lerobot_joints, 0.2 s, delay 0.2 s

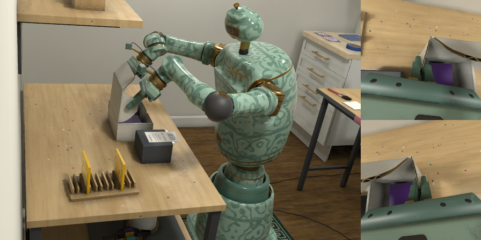R joints 106 32 -78 114 -158 107 37, 594 -92 150, 66 9 -75, 14 -99 0, 4. L joints 114 37 -88 116 -150 98 45, 591 114 150, 66 -7 -75, -11 -99 0, 5. Torso joints 205. Base. Camera 907 1595 828, -30 -85 -43, -95 27 13
{"right_j1.pos": 106.0, "right_j2.pos": 32.4, "right_j3.pos": -78.3, "right_j4.pos": 113.7, "right_j5.pos": -157.6, "right_j6.pos": 106.7, "right_j7.pos": 36.9, "right_grip.pos": 4, "left_j1.pos": 114.2, "left_j2.pos": 36.9, "left_j3.pos": -87.8, "left_j4.pos": 116.1, "left_j5.pos": -149.8, "left_j6.pos": 98.4, "left_j7.pos": 44.7, "left_grip.pos": 5, "t1.pos": 205.0, "forward.pos": 0.0, "left.pos": 0.0, "turn_left.pos": 0.0}

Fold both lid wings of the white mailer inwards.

{"right_j1.pos": 108.0, "right_j2.pos": 31.9, "right_j3.pos": -80.1, "right_j4.pos": 114.2, "right_j5.pos": -154.8, "right_j6.pos": 103.8, "right_j7.pos": 37.6, "right_grip.pos": 33, "left_j1.pos": 114.2, "left_j2.pos": 36.1, "left_j3.pos": -87.4, "left_j4.pos": 116.5, "left_j5.pos": -149.2, "left_j6.pos": 97.6, "left_j7.pos": 43.5, "left_grip.pos": 36, "t1.pos": 203.5, "forward.pos": 0.0, "left.pos": 0.0, "turn_left.pos": 0.0}
